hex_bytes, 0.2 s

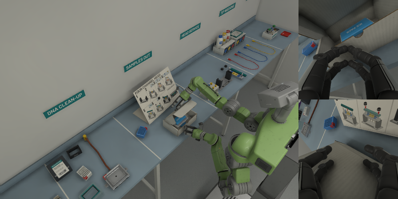R 143 1290 1200, -64 70 -30, 19 53 83, 68, tips 18 -42 147, 18 42 147, -18 42 147, -18 -43 147. L 219 1380 1045, -64 36 68, 75 49 45, 0, tips 19 5 147, 18 -8 147, -18 -7 147, -18 7 147. Base. Camera 1429, -3 71 70, 100 5 0

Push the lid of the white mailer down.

7E87F98097E57F17AD7488008008008008008008008008008008008008078628777C77AF972FFF8007D17EC8008207E98008297EA8007E97EA800800800
